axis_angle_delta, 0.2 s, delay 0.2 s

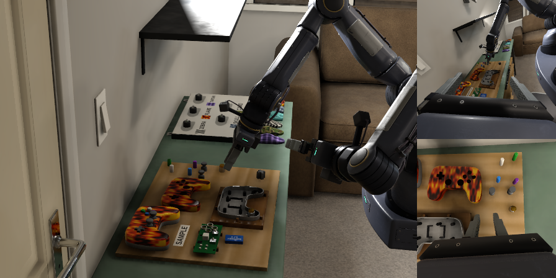R 552 -69 897, 42 3 -90, 8 -100 0, 30. L 323 346 1132, 44 -86 -26, -86 -31 -40, 110. Base. Camera 358 1631 1700, 13 -91 -39, -99 -15 1

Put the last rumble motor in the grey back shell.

right position: 2.6 -6.8 -1.2; rotation: 0.06 -0.87 0.50 2.4
left position: 0.0 0.0 0.0; rotation: 0.97 -0.25 0.05 0.1
base: 0.0 0.0 0.0
